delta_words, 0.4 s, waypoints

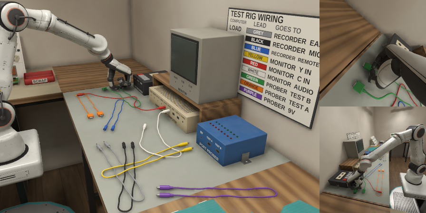R -226 521 1418, -9 100 2, 83 6 56, 0, tips 24 56 155, 26 78 157, 9 61 105, -14 57 94, -30 55 85. Base. Camera 519, 0 40 92, 100 0 0

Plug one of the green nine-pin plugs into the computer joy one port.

R left 2 down 3 near 1 tipaway 0t501509495i501491496m500499495r500500496l501500496
